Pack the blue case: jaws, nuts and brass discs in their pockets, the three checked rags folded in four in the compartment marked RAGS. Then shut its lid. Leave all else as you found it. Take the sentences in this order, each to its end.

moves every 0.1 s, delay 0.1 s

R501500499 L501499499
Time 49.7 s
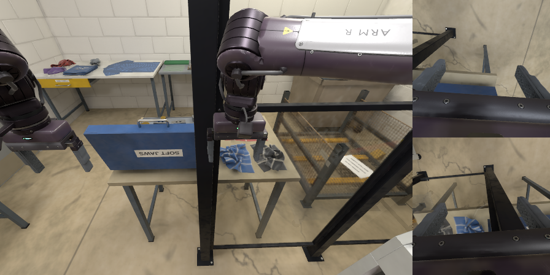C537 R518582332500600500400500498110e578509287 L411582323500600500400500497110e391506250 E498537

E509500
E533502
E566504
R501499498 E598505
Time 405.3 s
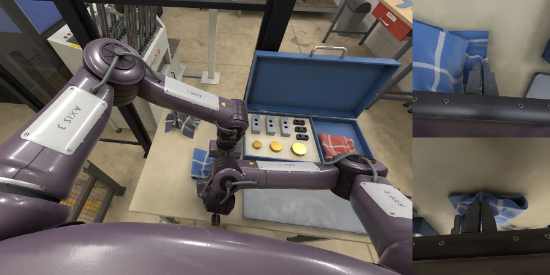C556 R504657309494583555400499491002e583594282 L514659327496600498600504494003e457548316 E507556

R499499495493499500500e496489509 L498499510497498499500
R500499495493500499500e494472523 L498499510497497499500
R502500495493500499500e495474519 L498499510498497499500
R502499496494500499500e499483511 L498499507498498499500
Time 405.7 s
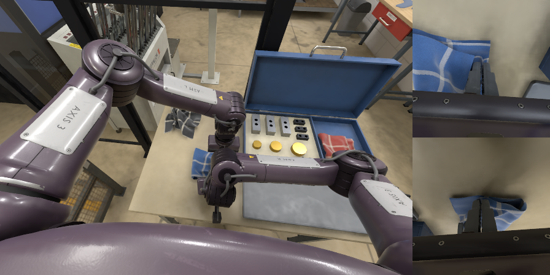C556 R505657308495589546400500490002e580587288 L514659332497600493600503497003e456549316 E507556

R502500496495500499500e500489507 L499500506498499499500
R501499496496500500500e500490505 L500499505499499499500
R500500496497500500500e501491505 L500499504500499500500
R499500496498500500500e499493504 L500499504500499500500
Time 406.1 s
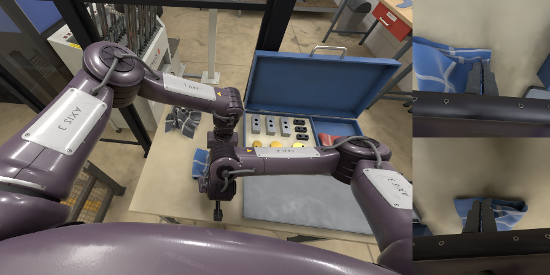C556 R506657307496591540400500490002e580582291 L513659334498599490600502499003e456549316 E507556

hold
hold
hold
R500499499500500500500 L500499499500500500500
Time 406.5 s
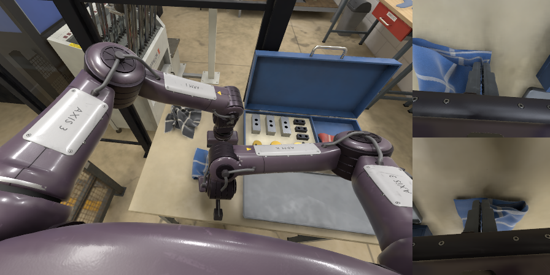C556 R506657307496592540400500491002e580581292 L513659334498599489600502499003e457549316 E507556

hold
hold
hold
R499499499500500500500 L499499499500500500500
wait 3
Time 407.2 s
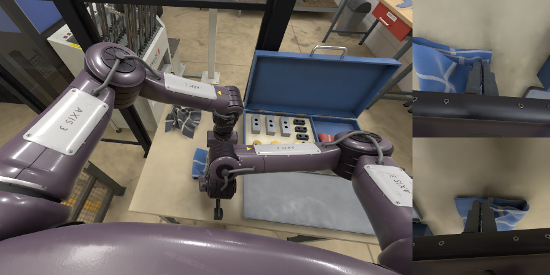C556 R506657308497591540400500491002e580581292 L513659334498599488600502499003e457550316 E507556

hold
R500499499
hold
hold
hold
R499499499500500500520 L499499499500500500519
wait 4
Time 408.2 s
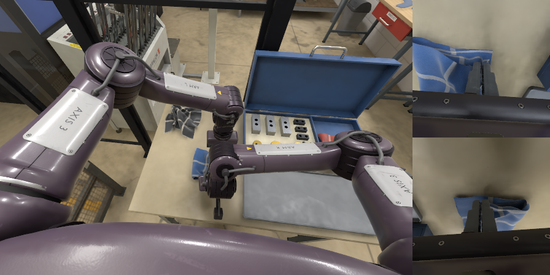C556 R506657308496592540400500491007e580581292 L513659334498599488600502499014e457549316 E507556

hold
hold
hold
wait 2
L499500499502500499500
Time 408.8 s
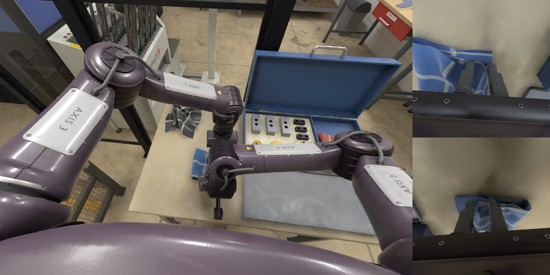C556 R506657308496592540400500491022e580581292 L513659334498599488600502499022e457549316 E507556

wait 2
L500499499
hold
R500500498
R499499496499500500500 L500498500
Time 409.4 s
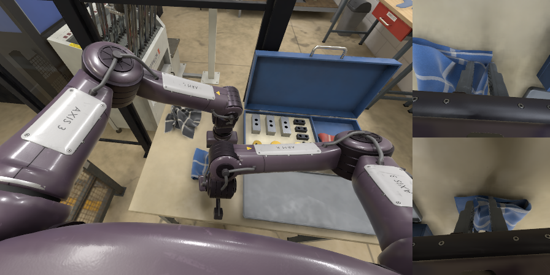C556 R506657308496592540400500491022e580581292 L513659334499599490600501499022e456549316 E507556

R499498494498499500500e500494503 L502497502501500500505
R500497493498499500500e502493503 L503494503
R502495494498499500505e504494501 L503492502500499500503
R504491494497497500500e507488502 L504489502
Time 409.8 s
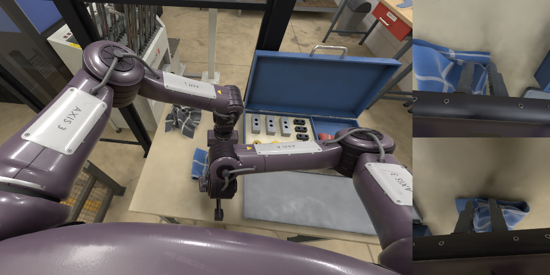C556 R506656306496593538401500490022e580579292 L514657335499600490600501499027e457548316 E507556

R506487493496495500500e509480504 L504485503
R509482494494493499500e511470506 L501479504
R511477495491490498500e514460506 L497474505500500500503
R510478497491487497500e515461504 L492477505501500500500
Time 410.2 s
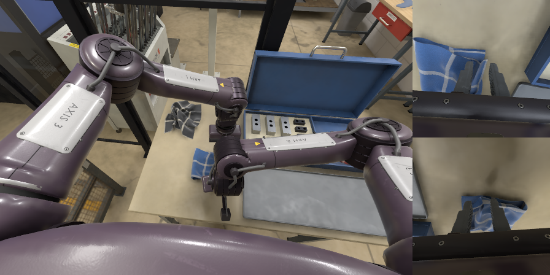C556 R510650303494595530402500481027e585566295 L515650337499600490600501500025e456543315 E507556

R509484500493485497500e511469500 L489484502
R508489501495485497500e510471500 L485490501501500500500
R507492502496485498503e507473498 L484493502502500500500
R506494503497484497500e506481499 L483495501
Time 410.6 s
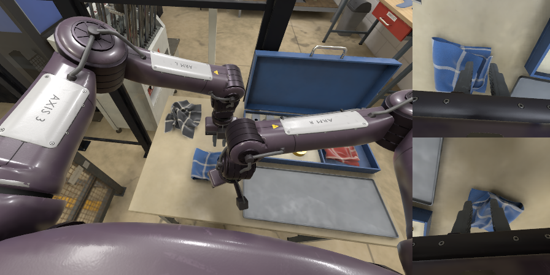C556 R514643304492598519409501459027e589553295 L510643339499600492600501500025e450539316 E507556

R506494504497484497504 L483495501501500500500
R507494503497484497500 L482495501502500500500
R507494503497484497500 L483495501
R507494503497485497500 L483496500501500500500
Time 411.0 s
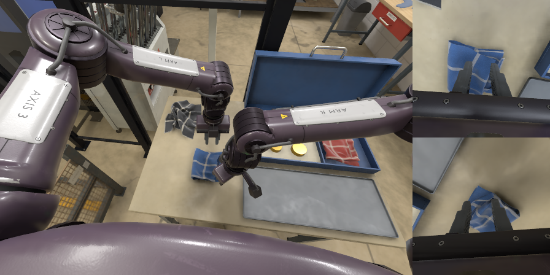C556 R517641305493599512422502438031e591549294 L503641340499600495600501500028e442537315 E507556

R507494503497485498500 L483495501502500500500
R507494503497484498500 L483495501
R508494504498484497503 L483495501502500500500
R508494503498485497500 L483495501
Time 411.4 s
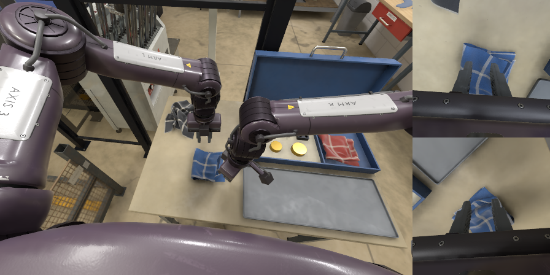C556 R520639307494600506439501421031e593546293 L495640340499600497600501500028e435535315 E507556

R507494503497485497504e499490500 L484495500501500499500
R506494503497486497500e496484501 L485496500502500499500
R505495502498487498500e494482501 L486496501
R505496502498489498500e495486501 L489496501
